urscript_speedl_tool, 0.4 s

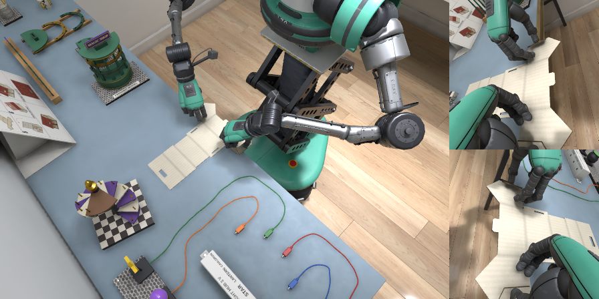R -134 890 663, 2 99 16, 23 15 -96, 24, tips 16 27 123, 24 67 125, 6 67 124, -10 40 66, -21 39 59. L -6 888 527, 1 100 -2, 94 -2 -34, 34, tips 13 -21 125, 24 -68 126, 6 -70 126, -10 -40 66, -22 -39 60. Base. Camera 910, -5 87 49, 100 5 0

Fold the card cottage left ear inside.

speedl(in_tool([0.000, 0.001, 0.000, 0.00, 0.00, 0.00]), a=5) # right
rq_move(173) # right
set_thumb([-0.003, -0.002, 0.003]) # right
set_index([0.000, 0.002, 0.001]) # right
set_middle([0.002, 0.002, 0.001]) # right
set_ring([0.000, 0.000, 0.000]) # right
set_little([0.000, 0.000, 0.000]) # right
speedl(in_tool([0.002, -0.003, 0.003, 0.10, 0.00, 0.00]), a=5) # left
rq_move(199) # left
set_thumb([0.003, -0.009, -0.004]) # left
set_index([0.000, 0.000, 0.000]) # left
set_middle([0.000, 0.003, 0.000]) # left
set_ring([0.000, 0.000, 0.000]) # left
set_little([0.000, 0.000, 0.000]) # left
set_base([0.000, 0.000, 0.000])
